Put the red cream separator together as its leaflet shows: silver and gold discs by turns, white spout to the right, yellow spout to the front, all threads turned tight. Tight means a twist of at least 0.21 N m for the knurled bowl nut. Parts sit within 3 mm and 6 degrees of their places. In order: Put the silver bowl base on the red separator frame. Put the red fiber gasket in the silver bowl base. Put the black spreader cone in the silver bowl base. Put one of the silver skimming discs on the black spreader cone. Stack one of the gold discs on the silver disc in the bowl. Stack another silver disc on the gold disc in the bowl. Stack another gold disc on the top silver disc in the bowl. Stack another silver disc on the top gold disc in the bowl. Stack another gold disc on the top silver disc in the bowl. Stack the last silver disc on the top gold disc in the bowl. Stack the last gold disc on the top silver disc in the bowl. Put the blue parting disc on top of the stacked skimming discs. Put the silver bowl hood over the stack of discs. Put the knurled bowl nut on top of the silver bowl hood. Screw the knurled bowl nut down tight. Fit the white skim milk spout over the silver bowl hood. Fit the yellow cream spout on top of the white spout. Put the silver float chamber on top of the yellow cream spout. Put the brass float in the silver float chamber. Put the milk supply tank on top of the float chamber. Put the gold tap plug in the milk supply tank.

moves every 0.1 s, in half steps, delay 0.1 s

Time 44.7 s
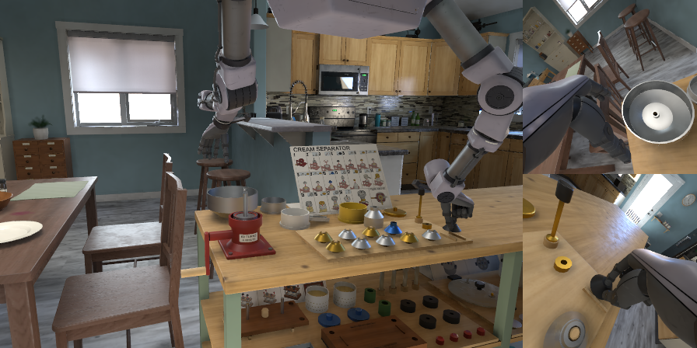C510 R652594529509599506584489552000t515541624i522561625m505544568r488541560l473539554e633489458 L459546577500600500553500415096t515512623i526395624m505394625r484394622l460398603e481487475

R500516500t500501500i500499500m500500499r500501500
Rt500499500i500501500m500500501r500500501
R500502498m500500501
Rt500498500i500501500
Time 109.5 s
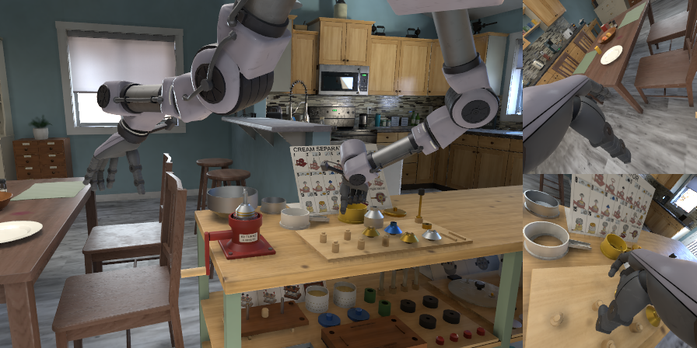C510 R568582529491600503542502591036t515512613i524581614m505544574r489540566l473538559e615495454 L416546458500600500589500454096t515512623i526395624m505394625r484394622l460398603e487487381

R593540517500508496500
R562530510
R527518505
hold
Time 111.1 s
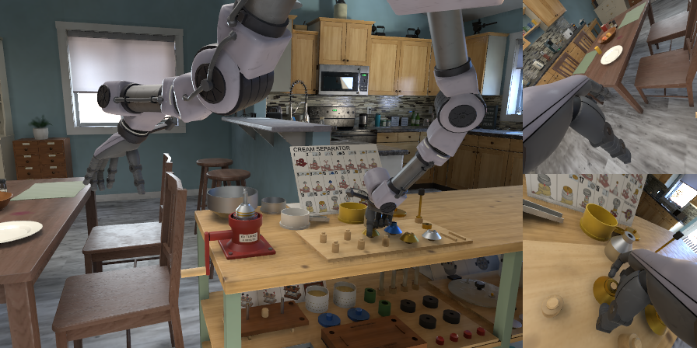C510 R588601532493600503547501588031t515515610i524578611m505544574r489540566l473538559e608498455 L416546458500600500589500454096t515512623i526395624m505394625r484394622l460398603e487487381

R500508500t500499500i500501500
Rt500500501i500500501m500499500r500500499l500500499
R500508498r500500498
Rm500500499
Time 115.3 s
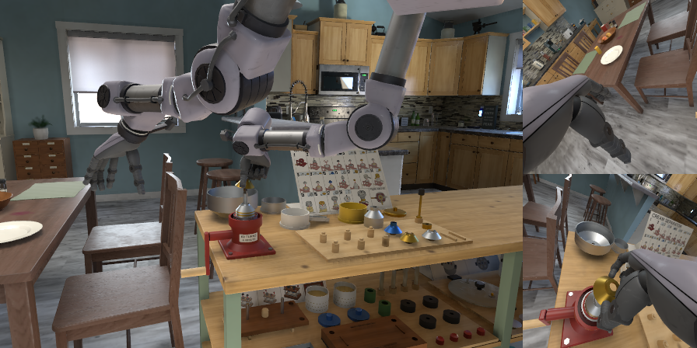C510 R485558515479598502523503597028t515517609i524576610m505544568r488541560l473539554e556508440 L416546458500600500589500454096t515512623i526395624m505394625r484394622l460398603e487487381

R502550500
R502550500
R500548500
R500544500t501504499i500496498
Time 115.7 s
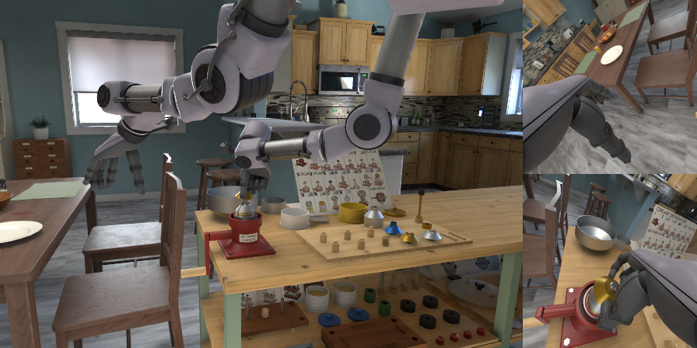C510 R485568515479598502523503597028t515517609i524576610m505544568r488541560l473539554e555508441 L416546458500600500589500454096t515512623i526395624m505394625r484394622l460398603e487487381

R500526500t500501500i500499500
R500508500t500499500i500501500
hold
Rt500498500i500502500
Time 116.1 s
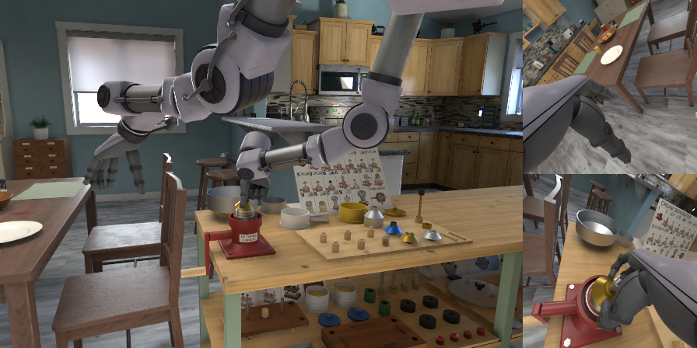C510 R485573515479598502523503597027t516518609i524576610m505544568r488541560l473539554e554508442 L416546458500600500589500454096t515512623i526395624m505394625r484394622l460398603e487487381

Rt500498500i500502500
R500500500t500496502i500504503
Rt500494506i501507508m500500502r500500502l500500502
Rt500495505m500500504r500499504l500499503
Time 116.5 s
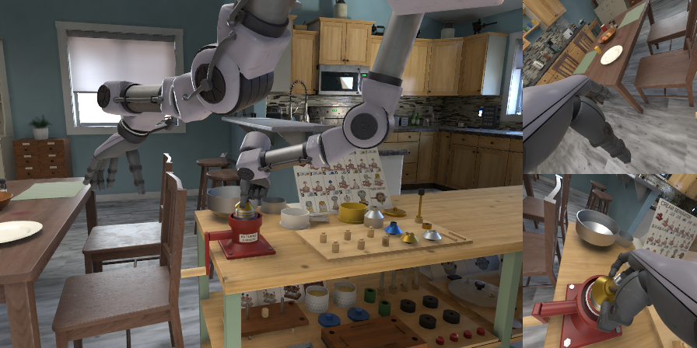C510 R485574515479598502523503597031t515515609i524579611m505544568r488541560l473539554e554508442 L416546458500600500589500454096t515512623i526395624m505394625r484394622l460398603e487487381

Ri500502503m500500505r500499504l500499504
Rt500499502i500499499m500500504r500499503l500499503
Ri500498499r500500502l500500502
hold
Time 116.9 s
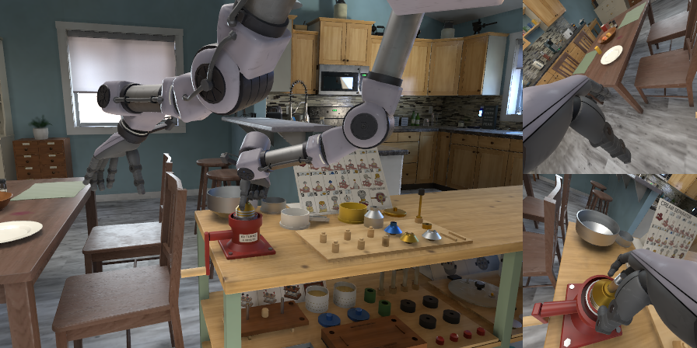C510 R485574515479598502523503597039t515510614i524584618m505544572r489540564l473538557e554508442 L416546458500600500589500454096t515512623i526395624m505394625r484394622l460398603e487487381

Rm500500501r500500501l500500501
hold
R500496500
R500474500
R500444500
R500416500
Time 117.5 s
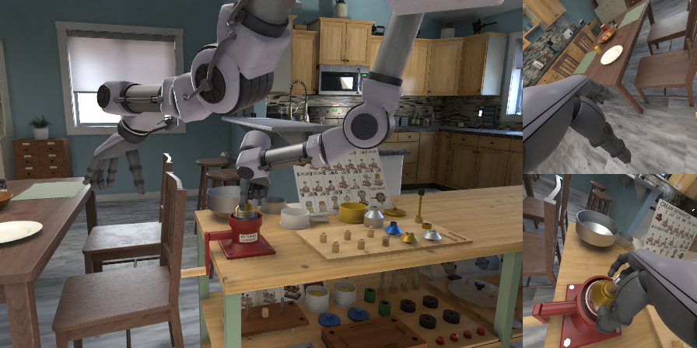C510 R485572515479598502522503597038t515510616i524583617m505544574r489540566l473538559e554508441 L416546458500600500589500454096t515512623i526395624m505394625r484394622l460398603e487487381

R506404501t500502498i500499498
R541432503500504498500t500504500i500496500
R579474506500508496500t500501498i500499498
R612508508500512496500t500504500i500496500
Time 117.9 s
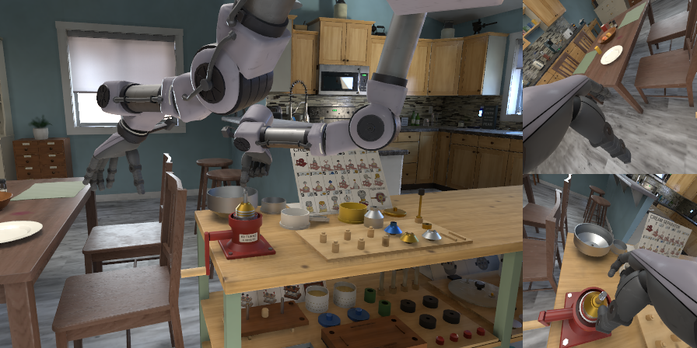C510 R488555515479598502523503597036t515512614i524581616m505544574r489540566l473538559e558509440 L415546458500600500589500454096t515512623i526395624m505394625r484394622l460398603e487487381

R622520511500512496500t500508499i499492498m500500497r500500497l500500498
R632528510500514496500t500499499i500501499m500500501r500500501l500500501
R630532510500514496500m500500501r500500501l500500501
R630534510500512496500l500500501
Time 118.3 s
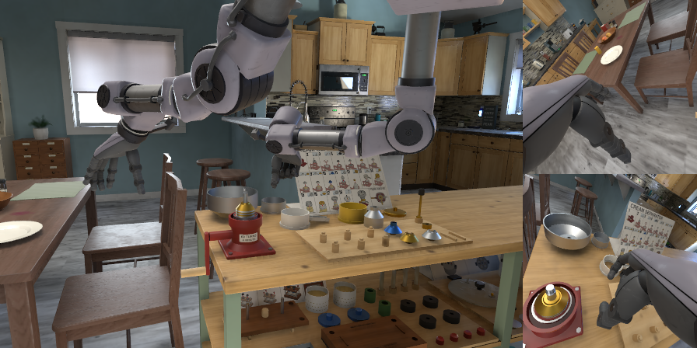C510 R513558517482598504532502595027t515517614i523575615m505544573r489540564l473538558e579509442 L416546458500600500589500454096t515512623i526395624m505394625r484394622l460398603e487487381

R628532510498512496500
R630532510498514496500
R630532510500514496500
R630532510500514496500
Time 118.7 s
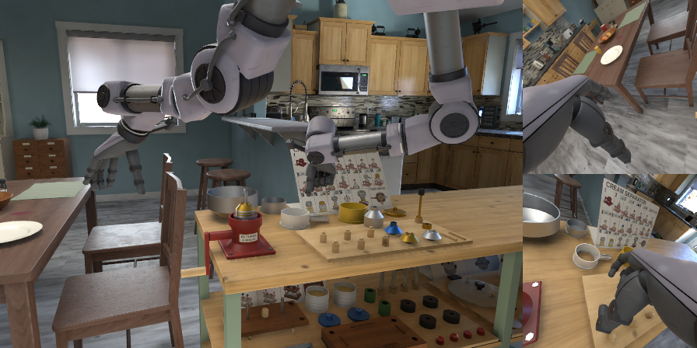C510 R539565518484599504541503591035t515512613i524581614m505544575r489540566l473538560e603503446 L416546458500600500589500454096t515512623i526395624m505394625r484394622l460398603e487487381

R630534510500512496500
R630534512500512496500
R628534510498512496500
R628532510498514496500
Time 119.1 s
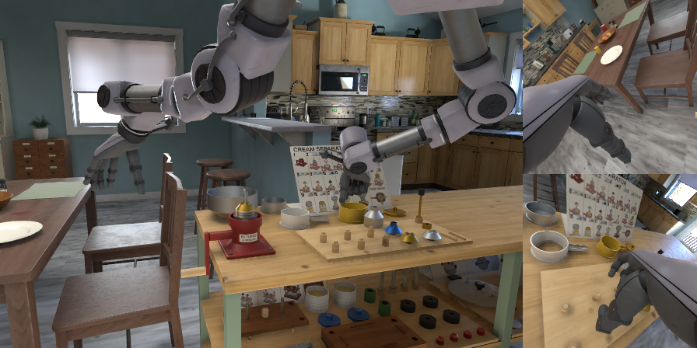C510 R566572520487599505549502587035t515512613i524581614m505544575r489540566l473538560e621492451 L416546458500600500589500454096t515512623i526395624m505394625r484394622l460398603e487487381

R628532510500514496500
R628532510500514496500
R630532510498512496500
R630532510498512496500
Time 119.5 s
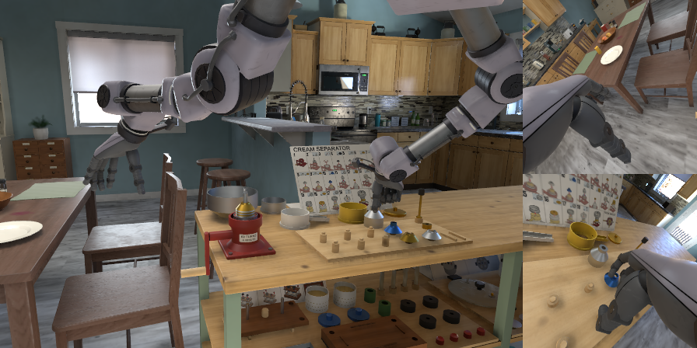C510 R593578522490599505557502582035t515512613i524581614m505544575r489540566l473538560e632481455 L416546458500600500589500454096t515512623i526395624m505394625r484394622l460398603e487487381

R628532510500514496500
R628534508500514496500
R622534509498512496500
R596530508498510498500
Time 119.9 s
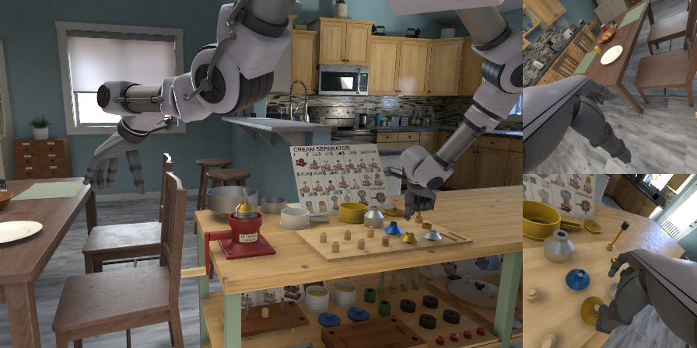C510 R620585524493600504564501576036t515512613i524581614m505544575r489540566l473538560e635476456 L416546458500600500589500454096t515512623i526395624m505394625r484394622l460398603e487487381

R567526506500508498500
R532514502
hold
hold
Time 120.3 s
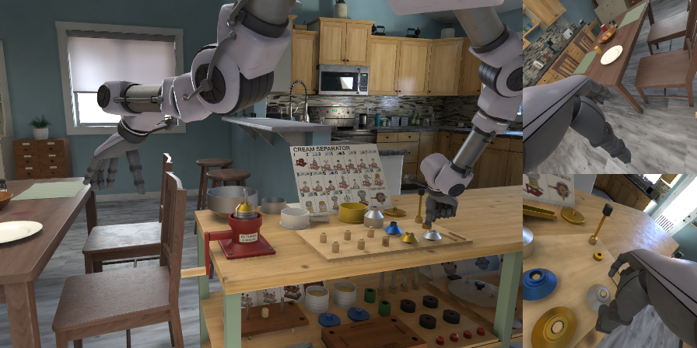C510 R635591525494600504568501573036t515512613i524581614m505544575r489540566l473538560e634479456 L416546458500600500589500454096t515512623i526395624m505394625r484394622l460398603e487487381

hold
R500510498
R500524500
R500542500
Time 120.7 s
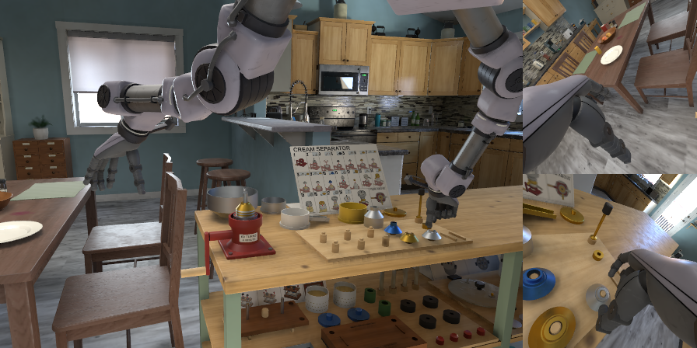C510 R635592525494600504568501573036t515512613i524581614m505544575r489540566l473538560e633479456 L416546458500600500589500454096t515512623i526395624m505394625r484394622l460398603e487487381

R498552500
R498542498
R498524498t500502498i500498498
R502510500t500505495i500495495
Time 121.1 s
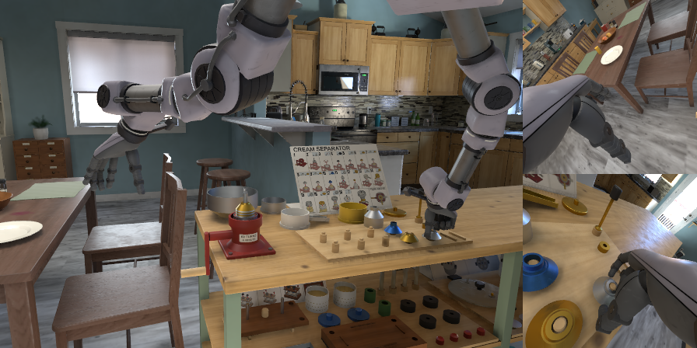C510 R635601525494600504568501573035t515512613i524581614m505544575r489540566l473538560e624488455 L416546458500600500589500454096t515512623i526395624m505394625r484394622l460398603e487487381

R502508500t500505496
R500508500t500504497i500496497
R500508498t500500501i500499501
R498508498i500500501m500501500r500500499l500500499
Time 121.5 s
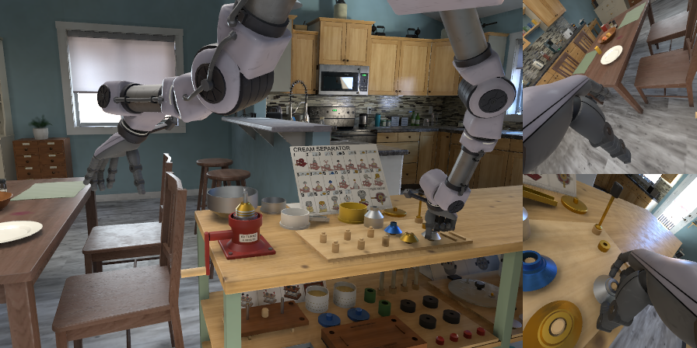C510 R635602525495600504568501573030t515516609i524577610m505543572r489540566l473538560e622490455 L416546458500600500589500454096t515512623i526395624m505394625r484394622l460398603e487487381

Rr500500498l500500498
Rm500500499
hold
hold
R496502497t501504500i500497500r500501499l500500499
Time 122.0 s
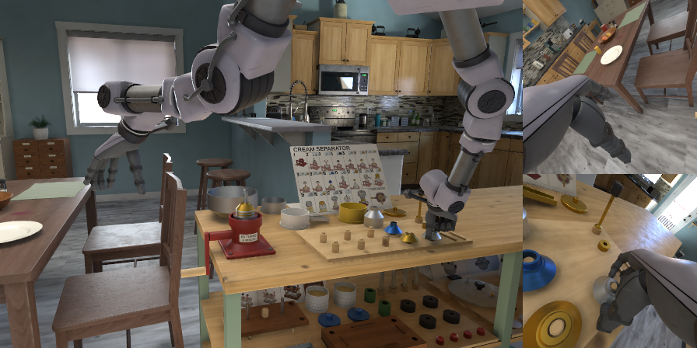C510 R636602525495600504568501573031t515514610i524578611m505544570r489540564l473538558e621490455 L416546458500600500589500454096t515512623i526395624m505394625r484394622l460398603e487487381

R496500497t501505500i500496500m500500499r500501498l500501498
R498496498t501505499i500496499m500500498r500500497
R498492500t500504499r500500497l500501498
R500484502m500500498
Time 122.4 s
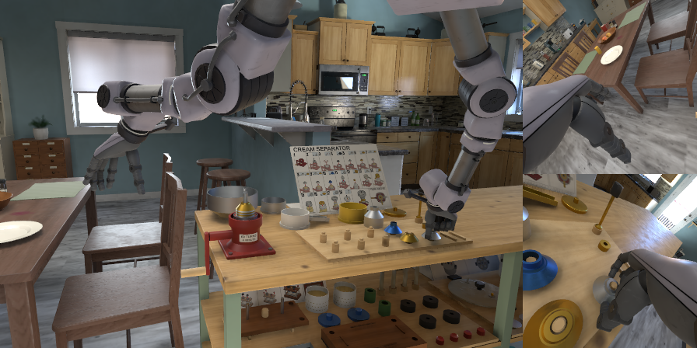C510 R635602525494600504568501573029t516516610i524577611m505544570r489541562l473538556e622490455 L416546458500600500589500454096t515512623i526395624m505394625r484394622l460398603e487487381

R500474500
R502466500r500501499l500500499
R496460500
R468450498500496502500
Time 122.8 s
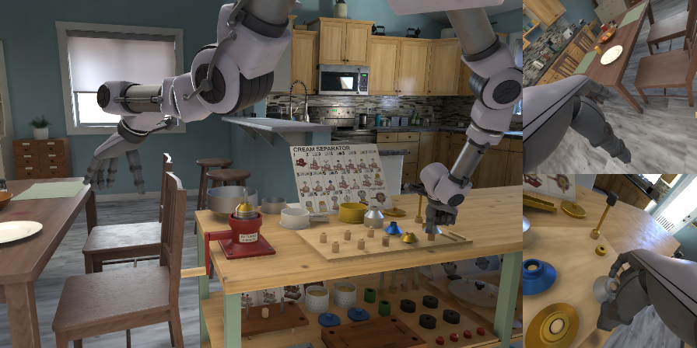C510 R635596525495600504568501573029t515517610i524577611m505544568r488541560l473539554e628485455 L416546458500600500589500454096t515512623i526395624m505394625r484394622l460398603e487487381

R433442496500492502500
R402442492500490502500
R382442491500488504500
R376448489502488504500
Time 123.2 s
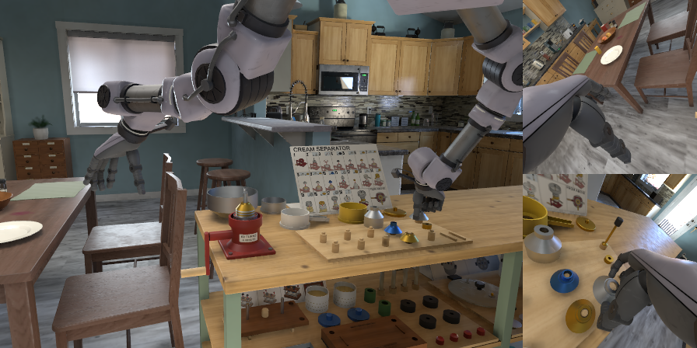C510 R620584524493600504565501576029t515517609i524577611m505544568r488542560l473539554e636476456 L416546458500600500589500454096t515512623i526395624m505394625r484394622l460398603e487487381

R374454490502488504500
R370458490500486504500
R368460490500486504500
R368460490500486504500
